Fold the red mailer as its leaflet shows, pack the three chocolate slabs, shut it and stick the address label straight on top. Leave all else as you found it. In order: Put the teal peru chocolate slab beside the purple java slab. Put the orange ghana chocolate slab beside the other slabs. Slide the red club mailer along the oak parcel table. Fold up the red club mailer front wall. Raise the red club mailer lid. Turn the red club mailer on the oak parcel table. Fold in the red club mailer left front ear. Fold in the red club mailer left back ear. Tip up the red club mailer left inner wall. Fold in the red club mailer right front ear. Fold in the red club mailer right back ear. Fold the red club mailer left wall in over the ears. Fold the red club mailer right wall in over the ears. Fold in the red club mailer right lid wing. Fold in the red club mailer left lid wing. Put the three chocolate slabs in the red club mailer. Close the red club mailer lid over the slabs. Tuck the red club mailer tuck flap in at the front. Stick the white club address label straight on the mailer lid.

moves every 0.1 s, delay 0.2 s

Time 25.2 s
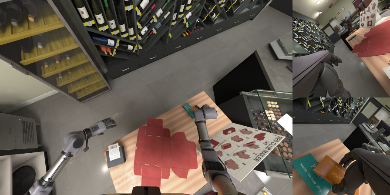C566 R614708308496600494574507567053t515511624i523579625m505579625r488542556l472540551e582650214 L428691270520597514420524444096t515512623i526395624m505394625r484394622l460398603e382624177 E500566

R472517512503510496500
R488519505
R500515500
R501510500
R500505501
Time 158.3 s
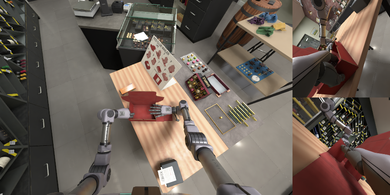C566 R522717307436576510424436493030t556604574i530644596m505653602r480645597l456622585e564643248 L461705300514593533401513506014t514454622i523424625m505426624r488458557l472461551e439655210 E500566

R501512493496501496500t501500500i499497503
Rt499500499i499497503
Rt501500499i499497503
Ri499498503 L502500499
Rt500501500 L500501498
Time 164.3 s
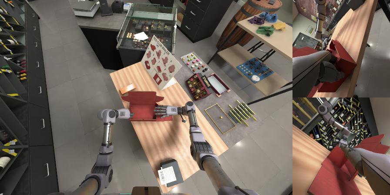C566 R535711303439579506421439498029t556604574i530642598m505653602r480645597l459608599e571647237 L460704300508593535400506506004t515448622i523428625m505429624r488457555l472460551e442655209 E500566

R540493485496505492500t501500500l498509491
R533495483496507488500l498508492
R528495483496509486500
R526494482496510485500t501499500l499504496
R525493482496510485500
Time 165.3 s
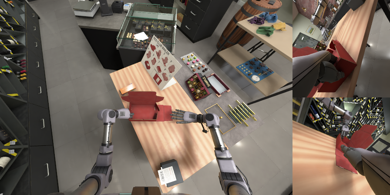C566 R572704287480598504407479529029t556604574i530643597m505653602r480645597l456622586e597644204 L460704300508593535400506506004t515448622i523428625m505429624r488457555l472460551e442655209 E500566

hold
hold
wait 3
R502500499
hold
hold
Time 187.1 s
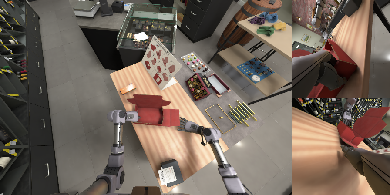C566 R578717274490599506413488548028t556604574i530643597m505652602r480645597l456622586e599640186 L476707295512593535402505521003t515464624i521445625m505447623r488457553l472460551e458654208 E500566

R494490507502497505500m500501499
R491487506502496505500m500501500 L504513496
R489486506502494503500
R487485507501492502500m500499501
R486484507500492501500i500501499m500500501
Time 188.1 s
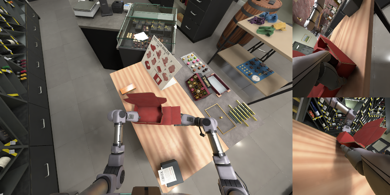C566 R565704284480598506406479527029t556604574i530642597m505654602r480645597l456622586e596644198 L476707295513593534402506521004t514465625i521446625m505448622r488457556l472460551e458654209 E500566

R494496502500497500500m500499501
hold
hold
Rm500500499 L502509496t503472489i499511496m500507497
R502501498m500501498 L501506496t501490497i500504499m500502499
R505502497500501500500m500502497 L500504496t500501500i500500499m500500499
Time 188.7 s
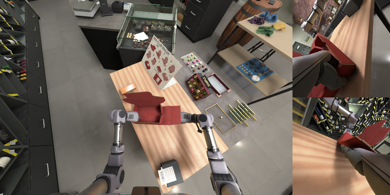C566 R560702286479598504404479520028t556604574i530643597m505652604r480645597l456622586e589648203 L477707295514593534403507521004t515466625i521446624m505448622r488457556l472460551e457654209 E500566

R508503495500503500500 L499502497i500499500m500499500
R513505493500505500500 L498499498t500501500
R516507492500506500500m500501499 L497496500i500499500m500498501
R517509492500507499500 L498496501t500502499i500498499m500497500
R516510491500508499500m500500501 L499496501t500505499i501493500m500492501r500501503l500501502
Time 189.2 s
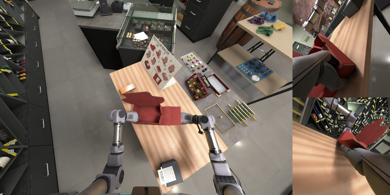C566 R563703285479598505405479524029t556604574i530643597m505653602r480645597l456622586e592646201 L476707294514594533403507522008t515468625i521443625m505447622r488457556l472460551e457654209 E500566

R515511491499508499500 L500497500t501508499i501487500m500488502r500502506l500502505
R515512491499508498500m500499501 L501498500t500509500i501487501m500485502r500503507l501502506
R513512492500507498500 L501498500t500509500i501488500m500485501r500501506l500501505
R512512492499506498500 L500498500t500509501i501490501m500486501l500500504
R511510494498505496500 L500498500t500510500i501489500m500488500r500500502l500500502
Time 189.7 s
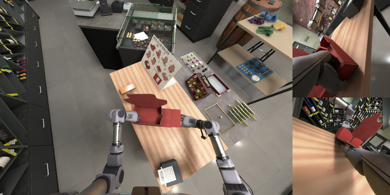C566 R572709280482598507409481538029t556604574i530643597m505654602r480645597l456622586e599642194 L475705295513594532403506522028t515476624i522432625m505435624r489459561l473462555e457654209 E500566

R509508496498503495500 L501497500t500511500i501489500m500488500r500500502
R507507496498501495500 L500496500t500512500i501489500m500489500l500500501
R508508496497501494500 L500494500500499499500t500512500i501489500m500489500
R508508496497502494500 L500485501499497497500t500512500i501489500m500489500
R506507496498501495500 L499476502498496496500t500511500i501489500m500489500
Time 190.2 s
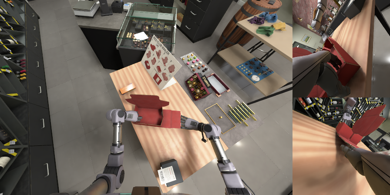C566 R578714277490599505411489545029t556604574i530643597m505653602r480645597l456622586e599641191 L476704295513594532403506522061t515491624i524415625m505414625r489460566l473462559e457654209 E500566

R504504498499501497500 L499471502498496496500t500511499i501489500m500488500
L499473502498496496500t501510498m500489500
L500484501499497497500i501494499m500493500
L500494501
Lt500502500
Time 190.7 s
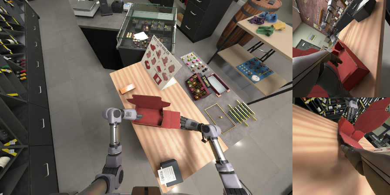C566 R581716275497600502412496547029t556604574i530643597m505653602r480645597l456622586e598642190 L475691295517594531402513515096t515508624i526397625m505397625r489460566l473462560e456654209 E500566

hold
hold
hold
R498500500 L498501500 B500498499
R495500502500499500500 L495501500 B500497498
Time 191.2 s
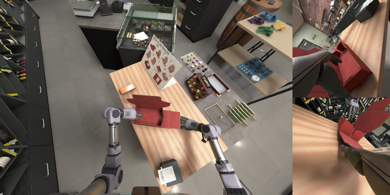C566 R581716275497600502412496547029t556604574i530643597m505653602r480645597l456622586e598642190 L475690295518593531402514514096t515513623i526395624m505394625r489460566l473462560e455654209 E500566

R493500503 L492500500500499500500 B499495497
R490500505500499500500 L489500501 B498493495
R488501505500499500500 L487500500500499500500 B498491494
R486500506500498500500 L485500500500498500500 B498490492
R482500507500498500500 L481500501500498500500 B498488491
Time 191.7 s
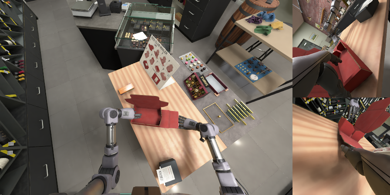C566 R577716277497600502411497546029t556604574i530643597m505653602r480645597l456622586e594644191 L472690296517593531402514513096t515512623i526395624m505394625r489460566l473462560e451655209 E500566

R481500507500498500500 L480500500500498500500 B498487490
R480500508500498500500 L479500500500498500500 B497486490
R479500509500498500500 L478501500500498500500 B497485489
R477500508500498500500 L477501499500498500500 B497484489
R477500508500498500500 L476500500500498499500 B497484488
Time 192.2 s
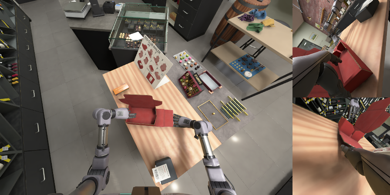C566 R567716281497600502410496543029t556604574i530643597m505653602r480645597l456622586e584649195 L461690296516593532401514509096t515512623i526395624m505394625r489460566l473462560e438655207 E500566

R477500508500497500500 L476500500500498499500 B497484488
R477500507 L476500499500497500500 B497485489
R478499508500498500500 L477500499 B497485489
R479500507500498500500 L479500498500498500500 B497486490
R481500506500498500500 L481500499500498500500 B497487491
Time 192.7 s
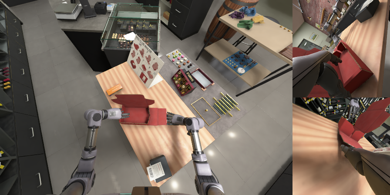C566 R555716285497600501408496539029t556604574i530643597m505653602r480645597l456622586e571653200 L448690295515593532401514505096t515512623i526395624m505394625r489460566l473462560e421652205 E500566

R482500505500498500500 L482500499500498500500 B498488491
R485500504 L484500499 B498490492
R488500505500499500500 L487500499500499500500 B498492494
R489500503 L489500499 B499493495
R493500502500499500500 L493500499500499500500 B499495496
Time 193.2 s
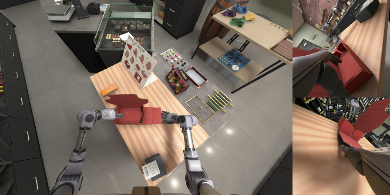C566 R546716288497600501407497536029t556604574i530643597m505653602r480645597l456622586e561655203 L438690295514593533401514502096t515512623i526395624m505394625r489460566l473462560e408648203 E500566

R496499502 L496500500 B499497497
R498500500
L499500500
hold
hold
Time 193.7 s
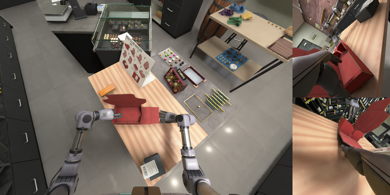C566 R543717289497600501406497535029t556604574i530643597m505653602r480645597l456622586e558655205 L436690294514594533401514501096t515512623i526395624m505394625r489460566l473462560e405646202 E500566

R500500500
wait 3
R500501500e500497501 L500501500e502498500
Re500493501 Le504495500
R500499500e500491502 L500500500e504493500
Re500494501 L500499500e503495500
hold
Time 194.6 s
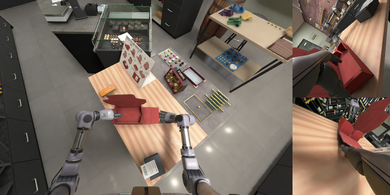C566 R543719289497600501406497535029t556604574i530643597m505653602r480645597l456622586e558656205 L436692295514593533401514501096t515512623i526395624m505394625r489460566l473462560e405647202 E500566

L500500500
R500500500
L500500500
hold
L511498501497501498500
L530496504491503495500
L544494507488505493500
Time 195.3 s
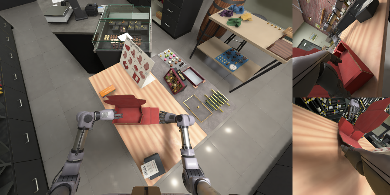C566 R543719289497600501406496535029t556604574i530643597m505653602r480645597l456622586e558655205 L436693295514594532401514501096t515512623i526395624m505394625r489460566l473462560e406647202 E500566

L548493508486506492500
L546496507488505494500
L542500506493503497500
L541504505497501498500
L538507505
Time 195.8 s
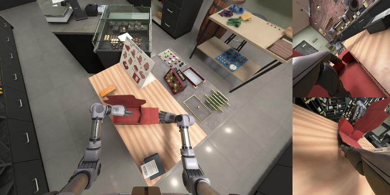C566 R543719289497600501406497535029t556604574i530643597m505653602r480645597l456622586e558655205 L459691297527596511404526505096t515512623i526395624m505394625r489460566l473462560e426653216 E500566

L537508504
L537508504
L531510504
L519514503
L509517501
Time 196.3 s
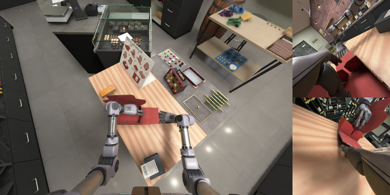C566 R543719289497600501406497535029t556604574i530643597m505653602r480645597l456622586e558655205 L480695300528595509404528505096t515512623i526395624m505394625r489460566l473462560e449653220 E500566

L503520500
L500519500
L499517500
L500514500
L500512500
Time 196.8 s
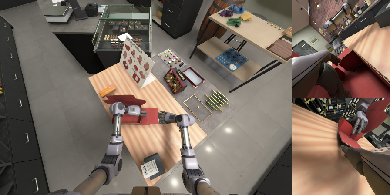C566 R543719289497600501406497535029t556604574i530643597m505653602r480645597l456622586e558655205 L484704300528596509404528505096t515512623i526395624m505394625r489460566l473462560e454653222 E500566

L500511500
L500511500
L500508500r500501500
L499508499499500501500
Lr500501499
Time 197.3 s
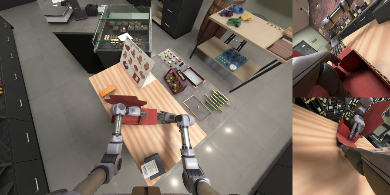C566 R543720289497600501406497535029t556604574i530643597m505653602r480645597l456622586e558655205 L484709300529595510404528505096t515512623i526395624m505394625r489459566l473462560e453653222 E500566

hold
hold
R496499495500501501500 L499506498498500496500t499500500
R492499491501503501500 L498504499498500492500
R489500488501504502500 L497505498r500500499
R489500488500504502500 L498506498
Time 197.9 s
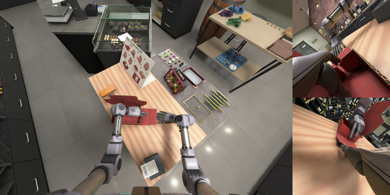C566 R543719288496600501407496535029t556604574i530643597m505653602r480645597l456622586e557655204 L484709300530595511405529505096t516513623i526395624m505394625r489460566l473462560e452653222 E500566

R491499488500503501500 L500506498499501497500r500499500
R491499489501503501500 Lr500500501
R494500493 Lt499501500
hold
R499500500
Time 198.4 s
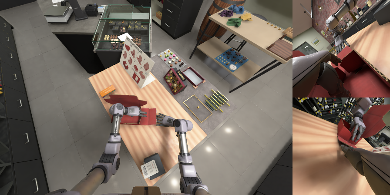C566 R537719282494600503409493542029t556604574i530643597m505653602r480645597l456622586e553655196 L483709300533594510405532505096t515511623i526395624m505394625r489460566l473462560e450653223 E500566

hold
Lm500508500
Li499505501m500519501
Li498519505m500519501
Ri500501499 Li498519504m500517501
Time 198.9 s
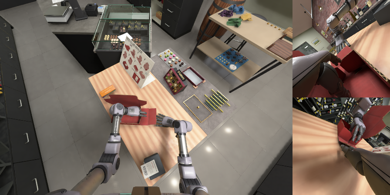C566 R537719282494600503410493542029t556604574i530643597m505653602r480645597l456622586e552655195 L483709300533594510406532505096t515512623i526395624m505395625r489460566l473462560e450653223 E500566

Li498518503m500515500
Li500504500m500515499
Li500496500m500513499
Lm500510499
Lm500505499
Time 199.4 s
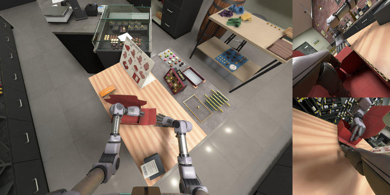C566 R537719282494600503410493542029t556604574i530644597m505653602r480645597l456622586e552655196 L483709300533594510405532505076t515512623i523420629m505423626r489460566l473462560e450653223 E500566

Li500501500
Li500503500
Li500504500m500499501
Ri500500501 Li500504500
Li501492498m500505500
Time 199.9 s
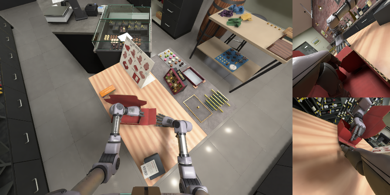C566 R537719282494600503410493542029t556604574i530644596m505653602r480645597l456622586e552655196 L483708300532594510405532504073t515512623i524415629m505432625r489460566l473462560e450653223 E500566

Li499508500
Ri500499501 Li499516499
Ri500499501 Li498519499
Ri500499501 Li499512498
Ri500500499 Li499507498
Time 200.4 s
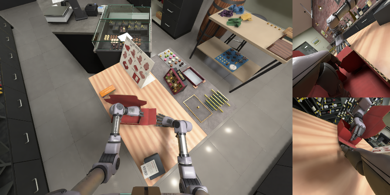C566 R537719282494600503410493542028t556604574i530643598m505653602r480645597l456622586e552655196 L483708300532594510405532504068t515512623i523422629m505436625r489460566l473462560e450653223 E500566

Ri500501498 Li500505498
hold
Ri500502497
hold
Ri500501499
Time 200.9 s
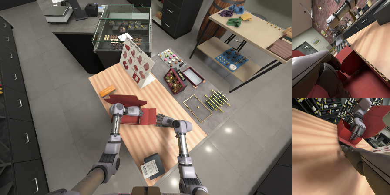C566 R537719282494600503410493542028t556604574i530642598m505653602r480645597l456622586e552655196 L483708300532594510405532504060t515512623i522437626m505436625r489460566l473462560e450653223 E500566

hold
hold
R494494503501499504500
R489489506503498508500
R487487507504496508500
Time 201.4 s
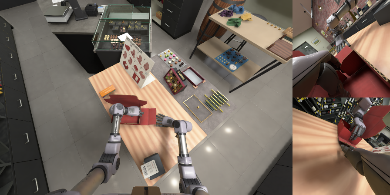C566 R537719282494600503410493542029t556604574i530643597m505653602r480645597l456622586e552655195 L483708300532594510405532504060t515512623i522437625m505436625r489460566l473462560e450653223 E500566

R486486507503495507500
R484485508501494505500
R485485507501493503500
R490491504500495501500m500501499
R496497501 L500507498
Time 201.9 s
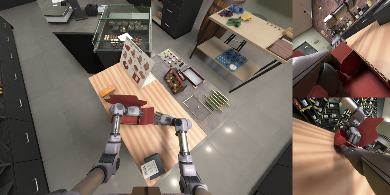C566 R529712286481598507408480534028t556604574i530643597m505652603r480645597l456622586e552655199 L483708300532594510405532504060t515512623i522437625m505437625r489460566l473462560e450653223 E500566

R499500500500500500500m500502498
hold
Rm500503497
R500500499 L500506498t500494501i500499500
R502503498500501500500 L500501498t500490501
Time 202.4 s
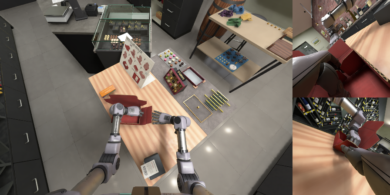C566 R527710287480598506407479530028t556604574i530643597m505652603r480645597l456622586e551655201 L483709300532594510405532504060t515512623i522437625m505437625r489460566l473462560e450653223 E500566

R505506496500503500500m500501498 L501494498t500487501
R507507495500503500500 L505486499t500486501
R506507496500503500500m500501498 L506481500t500488500
R504505498i500500501m500501499 L503476500t500489500
L496475500499500500500t500488500
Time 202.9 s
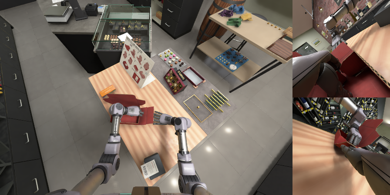C566 R529712285481598507408480533029t556604574i530643597m505653602r480645597l456622586e552655199 L484706300534594509406534505048t515499624i522437625m505437625r489460566l473462560e450653222 E500566

R500500500i500500501m500499501 L479484502496499501500t500488500
Ri500500499m500499501 L463495505494498503500t500488500
Ri500501498 L454501505493497504500t500489500
L456506504494498503500t500489500
Ri500501498 L465512502497499502500t501492499i500504499m500504499r500500499l500500499
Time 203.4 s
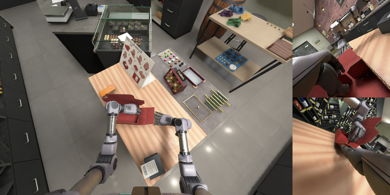C566 R530713285481598507408480535028t556604574i530643598m505653602r480645597l456622586e553655198 L477696301532594505405532502031t515482624i522436625m505437625r489460566l473462560e445653223 E500566

Ri500502497 L470516501t502477493i499513496m500512495r500500497l500500498
L474518500t500499500i500499500m500499500r500499500l500501500
Ri500502497 L477517500t500502501i500497501m500497501r500500501l500500501
L485511500t499508503i501492502m500493503l500500501
hold
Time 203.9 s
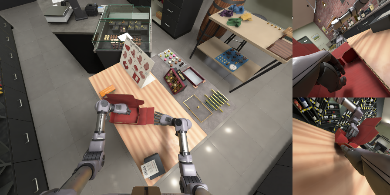C566 R530713285481598507408480535027t556604574i530641600m505653602r480645597l456622586e553655198 L457703302529596501404529498002t516462621i521444623m505444622r489460564l473462558e429651226 E500566

hold
hold
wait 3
R499500500
hold
hold
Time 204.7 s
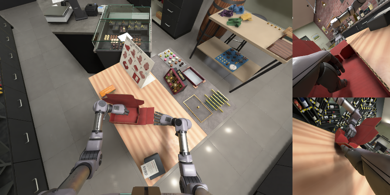C566 R530713285481598507408480535027t556604574i530640601m505653602r480645597l456622586e553655198 L454705302529596501404529498018t515470624i522436625m505437625r489460566l473462560e427651226 E500566

hold
L495505503499501500500
L489510506499502500500
L489511507500502500500
L492512505
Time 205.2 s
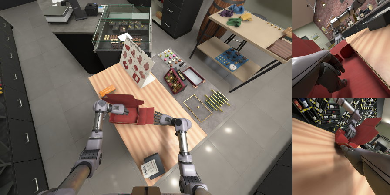C566 R529713285481598507408480535027t556604574i530640601m505653602r480645597l456622586e553655198 L452707302529596500404529499018t515470624i522436625m505437625r489460566l473462560e427650228 E500566

L496513502500501500500
L498512501
Rm500501499 L500507500
L502506498t498505502
hold
